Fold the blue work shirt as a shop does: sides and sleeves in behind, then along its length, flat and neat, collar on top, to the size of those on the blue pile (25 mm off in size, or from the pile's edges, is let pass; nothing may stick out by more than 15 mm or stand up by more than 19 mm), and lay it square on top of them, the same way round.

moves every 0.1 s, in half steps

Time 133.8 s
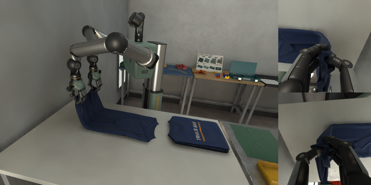C523 R425611507502600499598497480002t500493642i523503644m500513647r477504644e403511573 L415611457502600500402502520001t500505641i523502642m500487648r477498644e480514430

R556460493e527472476 L558458491501500502500
R554464493501500502500 L558462491501500502500
R554468492501500502500 L557464489
R556470491e533474476 L557466489e556484487
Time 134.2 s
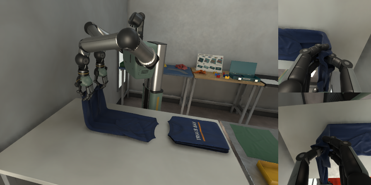C523 R439602504500600500598500480002t500493642i523503644m500513647r477504644e409505567 L428602454500600500402500521001t500505641i523503642m500487648r477498644e494509425

R560470492e542460478 L559468490e561476494
R562472491e539468477 L562468491e562484491
R562474491 L564470491e561496488
R560476492 L561476489e560504486
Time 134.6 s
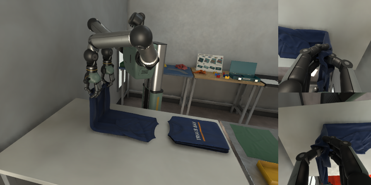C523 R452596501500600500598500480002t500493642i523503644m500513647r477504644e417499562 L442595451500600500402500521001t500505641i523503642m500487648r477498644e508506422

R556480491 L559480488e558498492
R548484493 L549484491e551492498
R540488495500500500500 L540486493e539496500
R529492498 L529490498e526504497
